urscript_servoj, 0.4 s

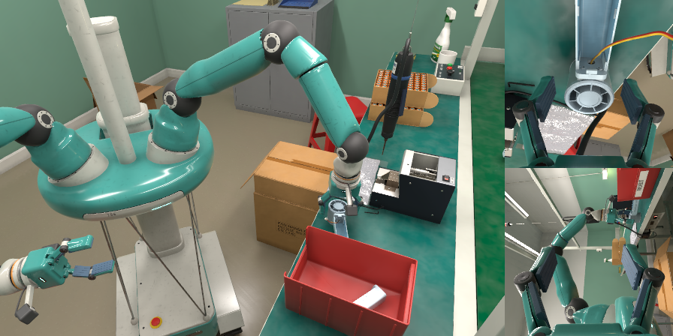R joints 20 56 115 78 80 -82, 453 -51 176, 17 97 15, -3 16 -99, 76. L joints 40 39 89 -31 47 139, 400 533 43, -13 5 -99, -39 -92 1, 77. Torso joints 531. Camera 950 140 696, -76 22 -61, 31 95 -5
servoj([0.3520, 0.9826, 2.0120, 1.3684, 1.4024, -1.4251]) # right
rq_move(52) # right
servoj([0.7046, 0.6866, 1.5548, -0.5421, 0.8139, 2.4203]) # left
rq_move(50) # left
set_torso([0.531])

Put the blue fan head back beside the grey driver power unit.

servoj([0.6419, 0.5446, 1.6049, -0.5037, 0.9190, 2.4176]) # left
